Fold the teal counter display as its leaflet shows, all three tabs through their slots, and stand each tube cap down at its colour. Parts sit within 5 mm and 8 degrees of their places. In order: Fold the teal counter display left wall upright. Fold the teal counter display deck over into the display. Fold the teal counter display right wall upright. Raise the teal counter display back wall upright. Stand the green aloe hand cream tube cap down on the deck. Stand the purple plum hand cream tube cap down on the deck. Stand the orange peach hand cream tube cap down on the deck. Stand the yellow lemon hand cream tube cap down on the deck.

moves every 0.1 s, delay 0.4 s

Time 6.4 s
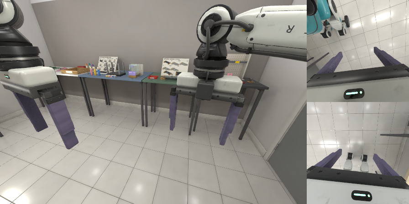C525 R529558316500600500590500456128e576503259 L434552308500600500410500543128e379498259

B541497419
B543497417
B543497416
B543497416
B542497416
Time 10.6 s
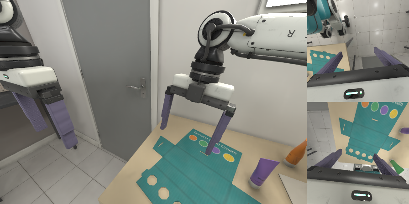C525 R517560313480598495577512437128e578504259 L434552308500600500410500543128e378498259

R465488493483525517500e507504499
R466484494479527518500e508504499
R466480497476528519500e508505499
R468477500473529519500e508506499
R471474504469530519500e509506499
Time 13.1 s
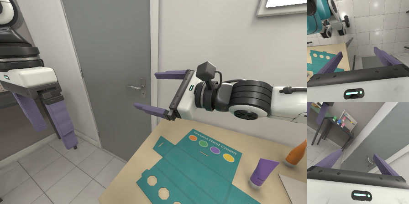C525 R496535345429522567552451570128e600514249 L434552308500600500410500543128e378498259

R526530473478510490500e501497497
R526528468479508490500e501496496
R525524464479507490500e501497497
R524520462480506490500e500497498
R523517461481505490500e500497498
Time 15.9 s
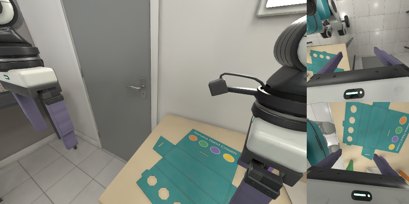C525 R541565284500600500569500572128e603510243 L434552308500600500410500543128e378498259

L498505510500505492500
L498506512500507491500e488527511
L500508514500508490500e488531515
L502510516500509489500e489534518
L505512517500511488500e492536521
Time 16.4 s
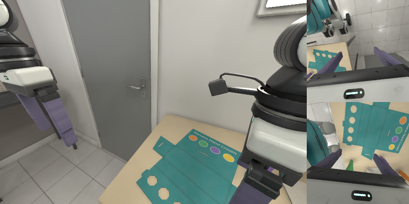C525 R541565284500600500569500572128e603510243 L433553311510599500413509548128e373506262

L509514518500513488500e495537524
L513515519501515489500e500537529
L518516519501517490500e505537534
L524517519502519490500e509535536
L530517519502520491500e516533539
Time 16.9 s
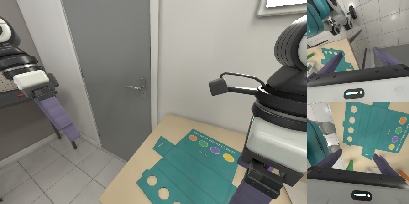C525 R541565284500600500569500572128e603510243 L435558320531595495427527563128e368525272

Re500500500 L535516518503522493500e522528541
L540515516504523494500e527521542
L544511514506524495500e532516541
L546510511507525497500e536509540
L548507510508526499500e540500538
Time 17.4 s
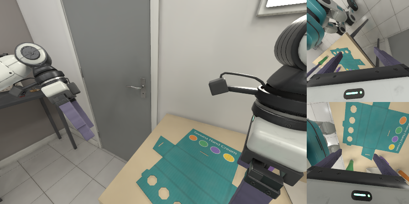C525 R541565284500600500569500572128e603510243 L445566329544588485456536582128e373541288

L549503509509526499500e544493536
L549501508509525500500e544485531
Re500500500 L546500508510524501500e543479525
L541498508511522503500e541473519
L535496508512520504500e539470514
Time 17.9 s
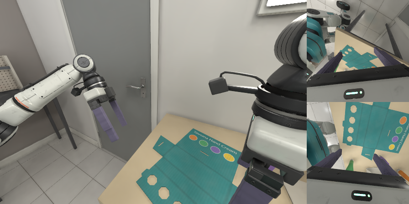C525 R541564284500600500569500572128e603510243 L470572336540587473502529596128e392548311

L530494509512519505500e536471509
L525494510512517506500e534470505
L521493510512514506500e529470501
L516492510512512506500e524473498
L512491510510510506500e521476496
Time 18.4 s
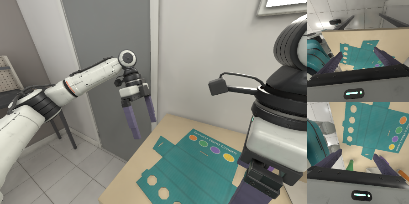C525 R541565284500600500569500572128e603509243 L495571341521595476548512587128e421533325

L509492510509508506500e520479496
L507492509508507505500e514483495
L505493506506505503500e510487496
L503496504504503502500e506491497
L501498503
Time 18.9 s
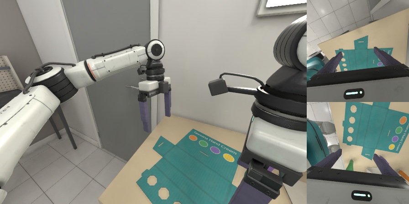C525 R541565284500600500569500572128e603510243 L505567346505600492567502574128e435518324

hold
L500500500
hold
hold
R482503510503501500497 L501517499497500498494
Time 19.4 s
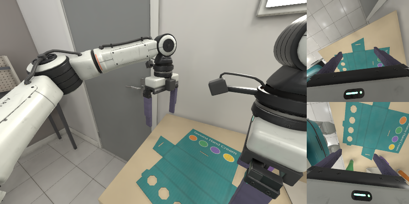C525 R541565284500600500569500572128e603510243 L507565349500600500572500569128e438514323

R463506520506501501493 L502534498495500495488
R455507525506500501500 L501542498494500494500
R456506524507500501496 L502540497493500493482e486522505
R458506524508501501500 L503539497493500493500
R457506524508501501497e466494518 L502536497494500494500
R456507525508500501500e464495517 L501523498
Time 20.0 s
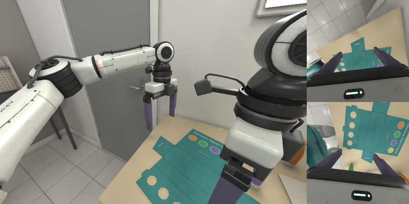C525 R534566288500600505570497571121e598509248 L507572348503600496572500569128e436519324

R457506524508500501496e464497515 L501507500499500499500
R457505524508500501500e463499514
R460505523507500501500e465501512
R475504514e479501506 L499500500
R492501505502500501500
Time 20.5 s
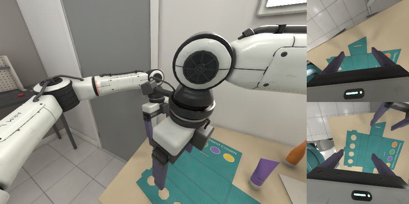C525 R507570303499598519571488570110e575506261 L508591347514598485572500569110e431530326

hold
hold
L500500500
hold
hold
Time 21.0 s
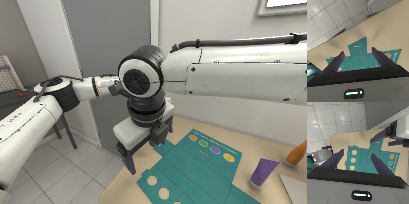C525 R494572310499597526571483568110e565506265 L508591347514598485572500569110e431530326

L500517500
L500532500
L499529500
L500516500
L500506500
L500504500
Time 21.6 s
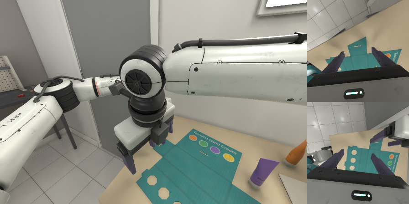C525 R494572311498596526571483568110e565506265 L508596347514598485572501569110e430533327

hold
L500504500500500500473
hold
hold
hold
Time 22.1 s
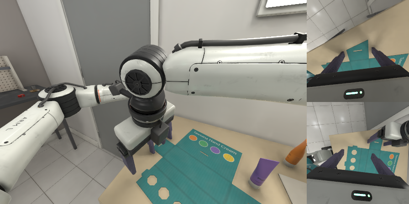C525 R494572311498596526571483568110e565506265 L508601347514598486572500569110e430535327

hold
hold
L500504500499500500493
L500504500499500500504
hold
L500504500500500500500
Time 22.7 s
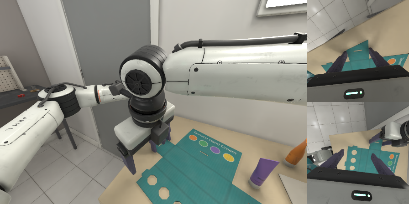C525 R494572311498596526571483568110e565506265 L508601347514598486572500569088e430535327

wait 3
R500520500 L494501496
R500537500 L489499493
R499527500 L490500494e487497497
R500508500 L495500497
hold
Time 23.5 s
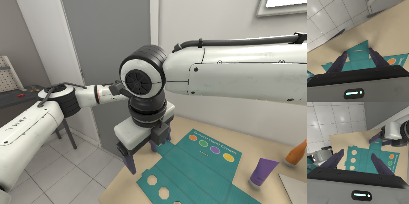C525 R494573311498596527571483568110e565506265 L508601347514598486572500569088e430535327

L499501500
hold
hold
hold
L500495500498500502500
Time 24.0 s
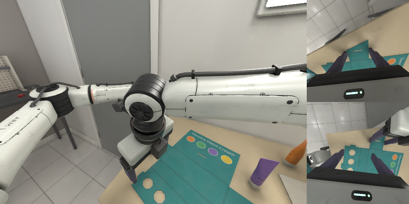C525 R494582310498596526571483568110e566511267 L504601345514598485572500569088e425534326

L500489501495500504500
L502482501493500507500
L503478502492500509500
R501500501 L504476503492500509500
R502500503 L503478503493500508500
R504501505 L502487501496500505500
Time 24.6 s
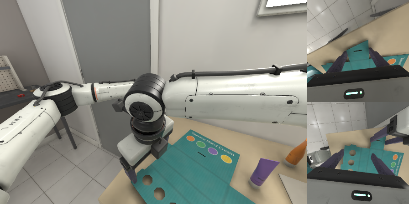C525 R494582310498596526571483568110e566511267 L504597345508597479572509569088e431533327

R506500506 L501497500
R506496506502500499500 L499506499502500498500
R505493504503500497500 L497512498504500495500e478501500
R504494504503500496500 L497515497505500494500
R504498505503500497500 L497515497506501494500
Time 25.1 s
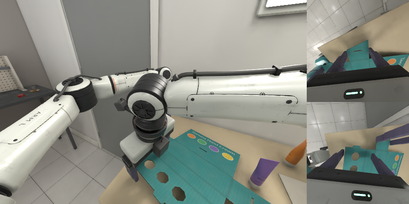C525 R496582312498596526571483568110e567511267 L506588346497595469570524567088e444530327

R505500506504500497500 L499516498505501494500
R506500506504501496500 L499516498505501494500
R507499507504501496500 L499515499505501494500
R508497508503500496500 L499513499505500494500
R512489511503500496500 L499508499
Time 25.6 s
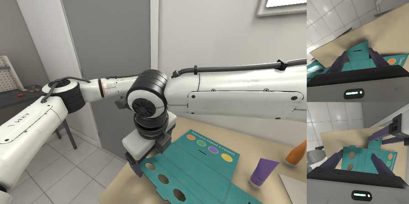C525 R498580314503595532570475567110e566509266 L505596345507597479571510569088e432532327

R514481514502501496500e499489494
R519479514502501495500
R520482510501501495470
R519490493500501496500
R516499475498502496460
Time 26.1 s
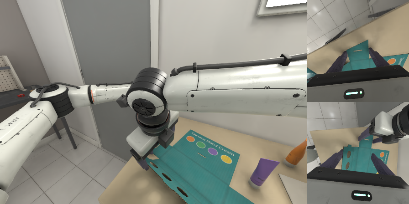C525 R504575320510593537568467565110e565506264 L504601345514598485572501570088e425535326

R515505465497502496460
R515507462496502496460
R517507462495503495460e510492492
R517507465494503495460e508492492
R515507468495502496464
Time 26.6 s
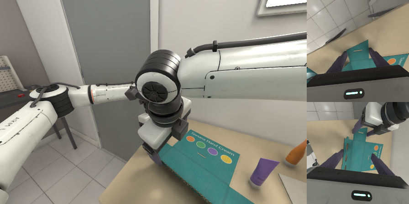C525 R513571315518592535567462564100e568502261 L504601345514598485572501570088e425535326

R513507473496502497500
R508504485
R502502495
R500500499499500499500
R500500500
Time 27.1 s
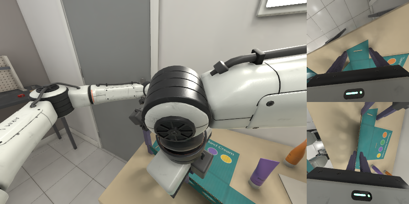C525 R521575296526593528567462564014e574499257 L504601345514598485571501570088e425535326

hold
hold
R500500500500500500486
hold
hold
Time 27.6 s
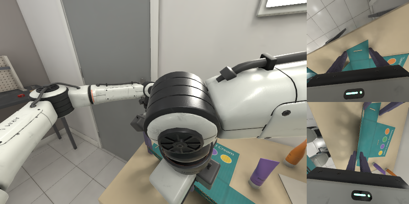C525 R522576293527593526567462564014e575499256 L504601345514598485572501570088e425535326

hold
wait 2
R503499504496500504500
R509497510490499511500
R516496516484499516500
R519496519481500520500
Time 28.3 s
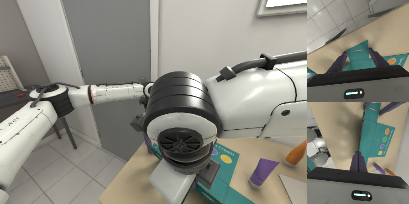C525 R522576293527593526566462565001e575499256 L504601345514598485572501570088e425535326

R519498520480500521500
R520501521481500520500
R519504520482500519500 L500500500499501500500
R518507519483501518500
R512507513487501514500e495520510
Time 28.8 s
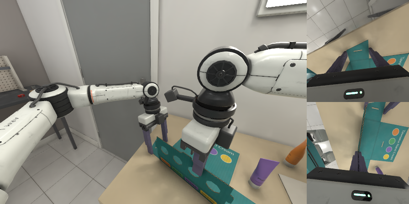C525 R530573301498600496571504571001e590513257 L504602345514598486572500570088e425535326

R504504505494500507500
R496502497498500503500
R490501491
R487504487499500502500
R485508486497500503500
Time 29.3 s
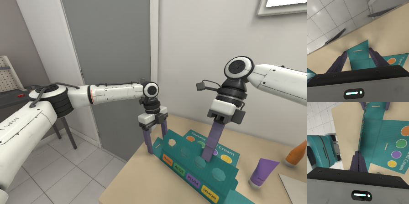C525 R538575309471591470565542564001e589525262 L504601345515598485572500569088e425535326

R487512487496500504500
R489516489496499505500
R495511495
R505498505500500500500
R512493512502500498513
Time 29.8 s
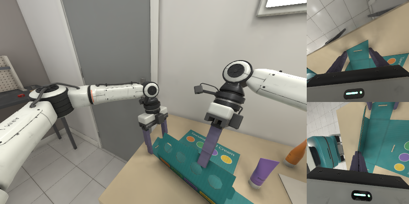C525 R532576304467589467563546562001e591526261 L504601345514598485572500569088e425535326

R515501515 L500500500500500501500
R517511518503500498522e496500503
R519518520505500496500
R519521519507500493524
R517519515507500493500
